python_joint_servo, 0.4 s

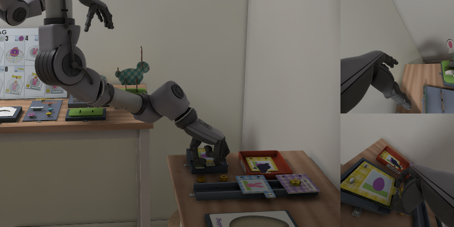R joints -16 10 80 -33 -44 71, 341 -426 29, 0 -8 -100, 68 -73 6, 10, tips 16 28 108, 22 61 110, 5 44 69, -12 41 61, -27 39 55. L joints 23 23 88 24 -74 -1, 593 424 282, 0 0 -100, -100 0 0, 96, tips 15 12 123, 26 -105 124, 5 -106 125, -16 -106 122, -40 -102 103. Torso joints 731. Base. Camera -656 -1325 609, 65 69 -31, 73 -68 0
right.servo_j([-0.277, 0.178, 1.397, -0.584, -0.775, 1.241])
right.gripper.move(0.010)
right.move_thumb(0.016, 0.028, 0.108)
right.move_index(0.022, 0.061, 0.110)
right.move_middle(0.005, 0.044, 0.069)
right.move_ring(-0.012, 0.041, 0.061)
right.move_little(-0.027, 0.039, 0.055)
left.servo_j([0.399, 0.409, 1.531, 0.413, -1.288, -0.017])
left.gripper.move(0.096)
left.move_thumb(0.015, 0.012, 0.123)
left.move_index(0.026, -0.105, 0.124)
left.move_middle(0.005, -0.106, 0.125)
left.move_ring(-0.016, -0.106, 0.122)
left.move_little(-0.040, -0.102, 0.103)
torso.move(0.731)
base.move(0.000, 0.000, 0.000)

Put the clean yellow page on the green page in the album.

right.servo_j([-0.277, 0.180, 1.386, -0.583, -0.759, 1.252])
right.gripper.move(0.006)
right.move_thumb(0.016, 0.030, 0.107)
right.move_index(0.022, 0.057, 0.108)
right.move_ring(-0.011, 0.041, 0.061)
